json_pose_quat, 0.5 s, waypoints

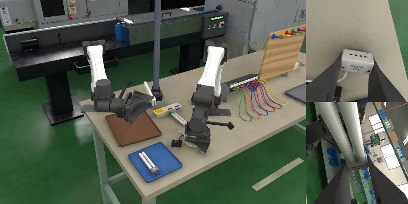R 376 -1 256, 15 99 4, 15 -6 99, 31. L 367 228 25, 1 -7 -100, 100 -4 1, 44. Camera 1221 52 779, -85 -5 -53, -6 100 0
{"right": {"position": [0.376, -0.001, 0.256], "rotation": [0.004, -0.107, -0.686, -0.720], "gripper": 0.031}, "left": {"position": [0.367, 0.228, 0.025], "rotation": [0.029, 0.721, 0.692, -0.023], "gripper": 0.044}}

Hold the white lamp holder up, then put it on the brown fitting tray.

{"right": {"position": [0.376, 0.000, 0.256], "rotation": [0.004, -0.108, -0.687, -0.719], "gripper": 0.021}, "left": {"position": [0.374, 0.221, 0.048], "rotation": [0.061, 0.670, 0.739, -0.031], "gripper": 0.034}}
